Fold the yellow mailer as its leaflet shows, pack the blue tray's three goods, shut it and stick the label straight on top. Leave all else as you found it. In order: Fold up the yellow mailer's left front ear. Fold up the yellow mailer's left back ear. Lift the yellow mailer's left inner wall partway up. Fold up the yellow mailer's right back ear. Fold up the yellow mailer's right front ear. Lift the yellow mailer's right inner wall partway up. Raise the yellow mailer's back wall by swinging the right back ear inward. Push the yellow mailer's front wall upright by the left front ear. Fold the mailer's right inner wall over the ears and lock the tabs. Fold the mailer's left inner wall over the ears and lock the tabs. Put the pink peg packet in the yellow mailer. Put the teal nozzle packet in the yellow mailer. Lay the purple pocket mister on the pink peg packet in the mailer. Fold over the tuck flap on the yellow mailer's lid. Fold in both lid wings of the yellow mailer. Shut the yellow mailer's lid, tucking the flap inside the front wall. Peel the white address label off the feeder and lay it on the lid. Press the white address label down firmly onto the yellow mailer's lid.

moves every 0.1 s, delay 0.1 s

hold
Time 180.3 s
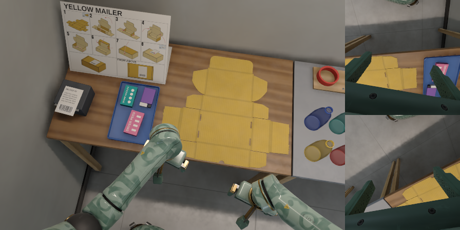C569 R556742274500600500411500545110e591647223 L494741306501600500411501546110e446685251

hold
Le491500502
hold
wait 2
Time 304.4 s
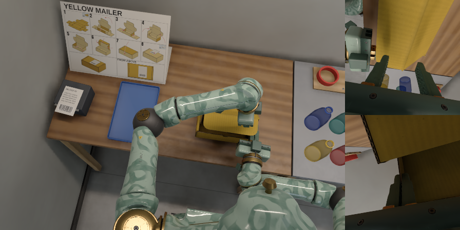C569 R574765345519517597402495521002e633744274 L563744344525597505513491599051e481709325

hold
L500501499
L497507499502500500500
L495514498504501500503
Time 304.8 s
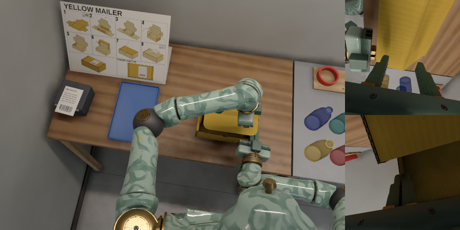C569 R574765345519517597402495521002e633744274 L563745343525597506513491599051e480710325

L495518500507500499500
L496518502508500499506
L499517505507500499500e496518494
L500516508
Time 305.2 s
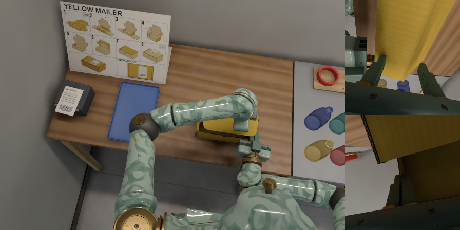C569 R574765345519517597402495521002e633744274 L561752344527595515514481597060e477716323

L500511507502500500500
hold
R500500499
hold
R500500499500500501511
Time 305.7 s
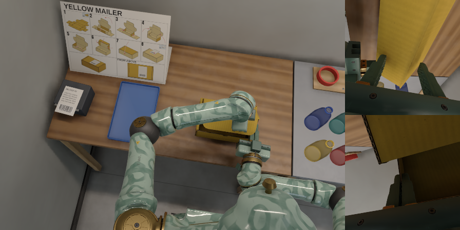C569 R575765345520517597402495521002e633744274 L561754346527595516514479597060e477718323

hold
R499498497
R497496484
R495494471499499500497
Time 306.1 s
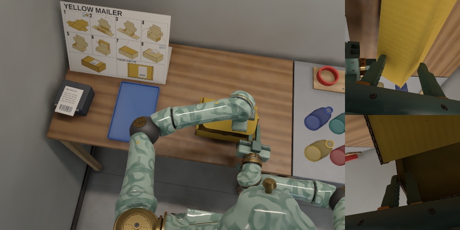C569 R574765344520517597402495521013e633745272 L561754346527595516514479597060e477718323

R497497471498495499500e511500490
R501501482496490499497
R507508499493483498500
R512514511492478497495
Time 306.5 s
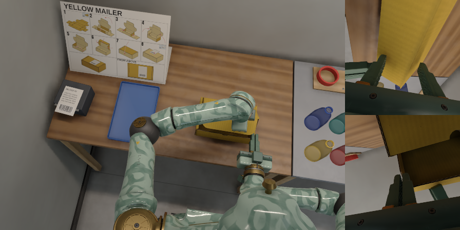C569 R573765334510521597401496511003e641741270 L561755346527595517514479597060e477718323

R513517515492479497500e535453511
R511517513494484497500e522464508
R506517510496491498500
R503516507
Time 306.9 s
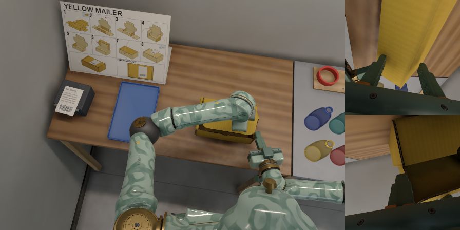C569 R578772340486530594401501485000e651727273 L561755346527595517514479597060e477718322

R501510504
hold
R501507501
hold
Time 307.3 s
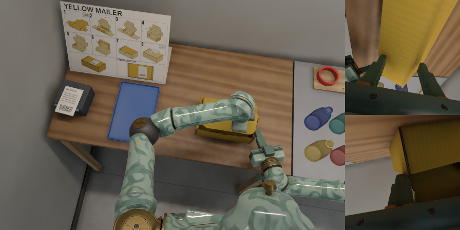C569 R578773341484529594401500483000e651727273 L561755346527595517514479597060e477718322

hold
L501506504496501500500
L500512506492501501500
R501506501 L500515507491501502500
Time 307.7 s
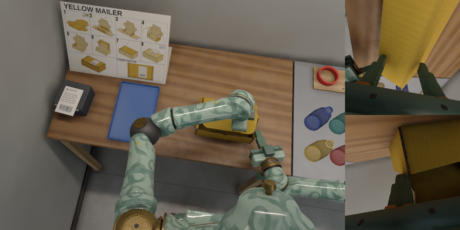C569 R578773341484529594401500483000e651727273 L561757347526596511514485598060e478719322

L500514507493502501496
L499513506501501500500
L499511504510500499494
L499509502515500498500
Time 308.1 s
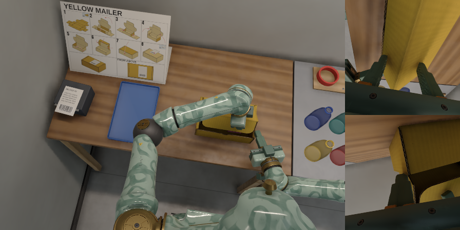C569 R578773341484529594401500483000e651727273 L561761348526596511516485598051e479721321

L500509502516500497496
L500511500518500497500
L500514498519500498500
L499516497518500498500
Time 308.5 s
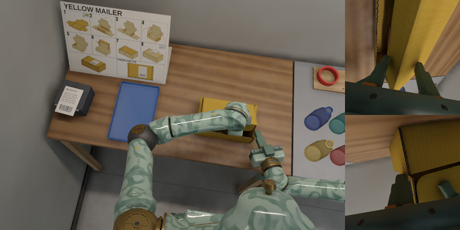C569 R578773341484529594401500483000e651727273 L561766348529589534515461591048e474727318

L499516496516501497500
L499511498510501498500
L500505499504500499503
hold
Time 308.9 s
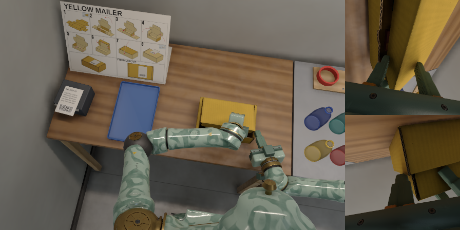C569 R578773341484529594401500483000e651727273 L561770347532582547514447584049e471732315

hold
L500501502500500500497
hold
L500501501
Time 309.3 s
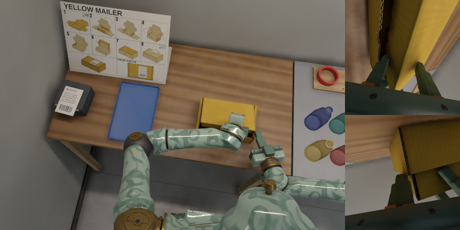C569 R578773341484529594401500483000e651727273 L561770347532582547514447584049e471732315

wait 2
L501501498494500501507
L501501495488500502513
L502500494486499502500
L502500494486499502503
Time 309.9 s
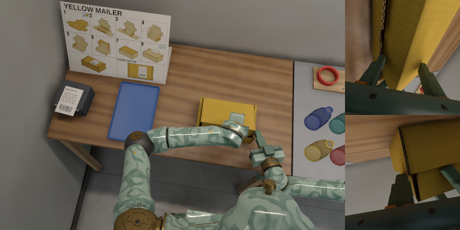C569 R578773341484529594401500483000e651727273 L561770345531586540514454588063e472731316

L501502493486500502500
L500503494487500502503
L500504494488500501500
L500505495488500501500
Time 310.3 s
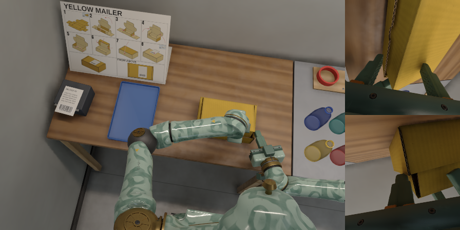C569 R578773341484529594401500483000e651727273 L561770343527594522515473595070e475728318

L500506495487500502500
L499508496485500503500
L500511498486500502500
L500513499489500501500
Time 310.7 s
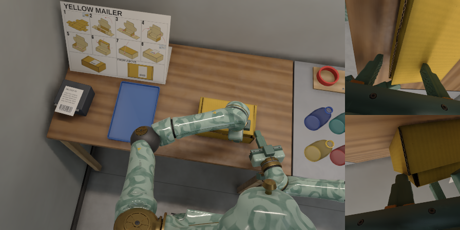C569 R578773341484529594401500483000e651727273 L561772341525597504515492599070e479727318

L500510499493500501500
hold
hold
L500504500
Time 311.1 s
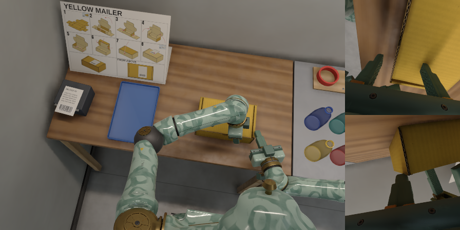C569 R578773341484529594401500483000e651727273 L561775341524597497515500599070e480727318

L500506500
hold
hold
R505493503495501500500 L499489501501500500500
R510481506489501500500e512477504 L496475501506499501489
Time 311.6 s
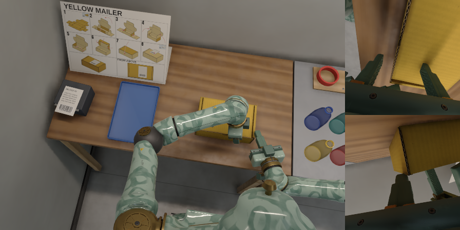C569 R578773341484530594401500483000e652726273 L561775341524597497515499599070e479727318

R517477512481503501500e515462508 L490474503520497502500
R521484514472504502500e513453512 L483485504535495503482e479503497
R521490516468505503500e508450515 L479492504544494502500e479513491
R518493516466505504500e500451518 L477494504547494502491
